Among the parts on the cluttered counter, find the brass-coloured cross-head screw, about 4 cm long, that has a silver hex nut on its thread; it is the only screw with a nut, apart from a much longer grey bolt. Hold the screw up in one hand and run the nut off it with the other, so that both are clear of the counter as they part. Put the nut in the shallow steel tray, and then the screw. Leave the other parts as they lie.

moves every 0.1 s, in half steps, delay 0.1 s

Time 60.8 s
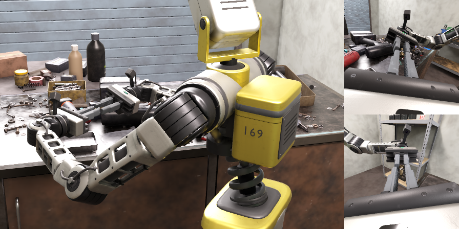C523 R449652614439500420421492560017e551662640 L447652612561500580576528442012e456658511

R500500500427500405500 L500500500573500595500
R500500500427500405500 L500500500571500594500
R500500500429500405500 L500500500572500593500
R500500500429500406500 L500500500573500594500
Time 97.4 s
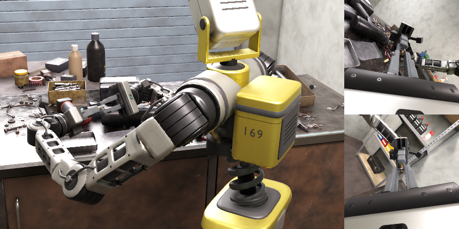C523 R450653616439500421455417534017e549667633 L447653612561500579567446449012e455657509

R500500500429500405500 L500498500571500595500
R500500500429500406500 L500498500572500593500
R500500500427500405500 L502500501571500594500e516510513
R502500501427500406500 L500502500573500595500
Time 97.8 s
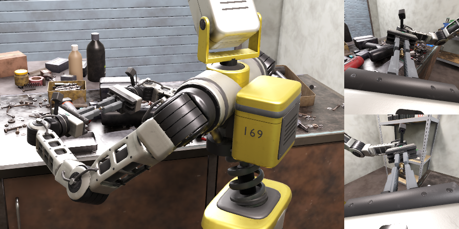C523 R450653616439500421421490560017e551663638 L447652612561500579576529442012e457658511

R501500503428500407500 L500500500573500595500
R500500500429500405500 L500500500572500593500
R500500500429500406500 L500500500572500593500
R500500500429500405500e507484517 L500500500573500595500
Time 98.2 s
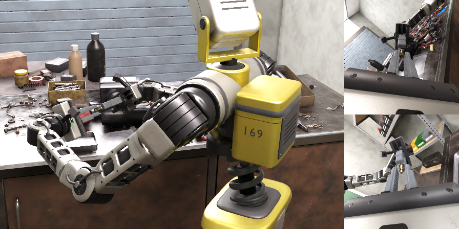C523 R450652616439500421443570544017e553659643 L447652612561500579531592476012e459660513

R500500500427500405500 L500500500573500595500
R500500500427500406500 L500498500572500593500
R502500501428500407500 L500500500572500593500
R500500500429500405500 L500500500573500595500e512504511
